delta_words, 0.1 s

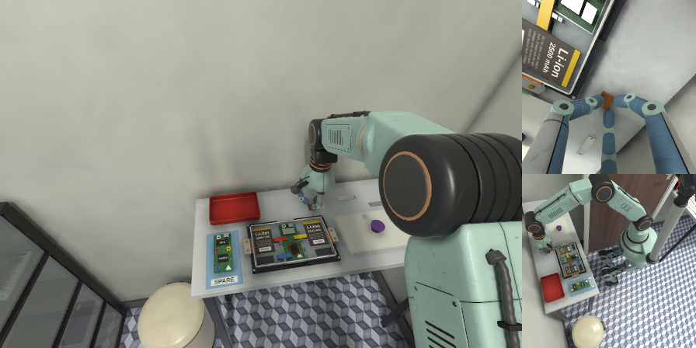R 159 571 483, 0 100 0, -15 0 99, 18, tips 0 -17 146, 15 8 146, -15 8 146. Base. Camera 1390, 0 68 73, 100 0 0

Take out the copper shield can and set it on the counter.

R up 2 open 5t500497501i502502500m498502500 B500500500
